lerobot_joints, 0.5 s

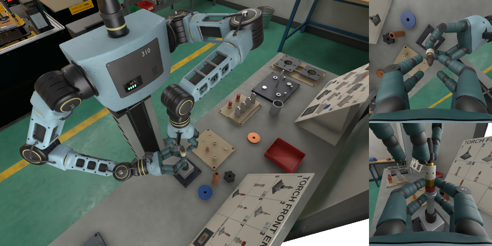R joints -27 39 -23 121 -44 24 153, 356 -49 139, 53 85 0, 85 -53 -1, 10, tips 19 -14 131, 19 13 130, -19 13 131, -19 -13 131. L joints 105 12 -103 109 -79 77 -48, 347 -31 208, 0 0 -100, -78 -62 0, 28, tips 19 22 131, 19 -22 131, -19 -22 131, -19 22 131. Torso joints 761. Base. Camera 621 -243 782, -47 39 -79, 70 72 -6
{"right_j1.pos": -26.9, "right_j2.pos": 39.3, "right_j3.pos": -22.5, "right_j4.pos": 121.0, "right_j5.pos": -43.5, "right_j6.pos": 24.3, "right_j7.pos": 152.6, "right_grip.pos": 9, "right_thumb_x.pos": 18.5, "right_thumb_y.pos": -13.6, "right_thumb_z.pos": 130.6, "right_index_x.pos": 18.6, "right_index_y.pos": 12.5, "right_index_z.pos": 130.5, "right_middle_x.pos": -18.6, "right_middle_y.pos": 13.4, "right_middle_z.pos": 130.6, "right_ring_x.pos": -18.6, "right_ring_y.pos": -13.5, "right_ring_z.pos": 131.0, "left_j1.pos": 105.1, "left_j2.pos": 12.2, "left_j3.pos": -102.6, "left_j4.pos": 109.0, "left_j5.pos": -78.8, "left_j6.pos": 76.7, "left_j7.pos": -47.7, "left_grip.pos": 25, "left_thumb_x.pos": 18.7, "left_thumb_y.pos": 22.0, "left_thumb_z.pos": 130.7, "left_index_x.pos": 18.6, "left_index_y.pos": -21.8, "left_index_z.pos": 130.7, "left_middle_x.pos": -18.6, "left_middle_y.pos": -21.9, "left_middle_z.pos": 130.8, "left_ring_x.pos": -18.6, "left_ring_y.pos": 21.7, "left_ring_z.pos": 131.0, "t1.pos": 760.6, "forward.pos": 0.0, "left.pos": 0.0, "turn_left.pos": 0.0}

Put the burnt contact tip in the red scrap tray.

{"right_j1.pos": -27.2, "right_j2.pos": 39.6, "right_j3.pos": -22.3, "right_j4.pos": 121.3, "right_j5.pos": -43.6, "right_j6.pos": 24.3, "right_j7.pos": 152.4, "right_grip.pos": 0, "right_thumb_x.pos": 18.6, "right_thumb_y.pos": 8.8, "right_thumb_z.pos": 120.3, "right_index_x.pos": 18.6, "right_index_y.pos": -28.0, "right_index_z.pos": 97.8, "right_middle_x.pos": -18.6, "right_middle_y.pos": -27.2, "right_middle_z.pos": 100.4, "right_ring_x.pos": -18.6, "right_ring_y.pos": 28.5, "right_ring_z.pos": 96.1, "left_j1.pos": 100.5, "left_j2.pos": 12.7, "left_j3.pos": -99.4, "left_j4.pos": 104.4, "left_j5.pos": -81.8, "left_j6.pos": 80.9, "left_j7.pos": -128.1, "left_grip.pos": 20, "left_thumb_x.pos": 18.7, "left_thumb_y.pos": 18.0, "left_thumb_z.pos": 130.7, "left_index_x.pos": 18.6, "left_index_y.pos": -17.8, "left_index_z.pos": 130.7, "left_middle_x.pos": -18.6, "left_middle_y.pos": -17.9, "left_middle_z.pos": 130.8, "left_ring_x.pos": -18.6, "left_ring_y.pos": 16.7, "left_ring_z.pos": 131.0, "t1.pos": 761.2, "forward.pos": 0.0, "left.pos": 0.1, "turn_left.pos": 0.0}
